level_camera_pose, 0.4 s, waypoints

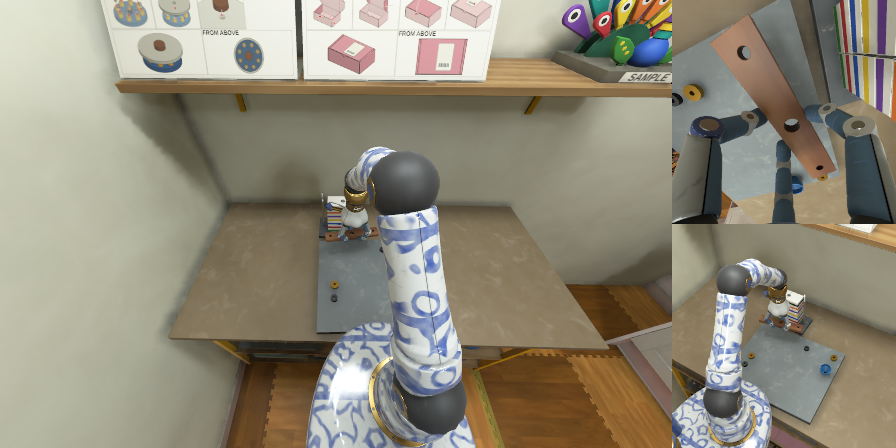R 61 645 510, 0 100 1, 78 0 63, 43, tips 0 -28 145, 29 16 147, -24 13 146. Base. Camera 776, 0 75 66, 100 0 0
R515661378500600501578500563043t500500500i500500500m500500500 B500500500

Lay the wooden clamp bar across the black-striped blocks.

R515638374500600500578500563028t500504499i488494496m506497498
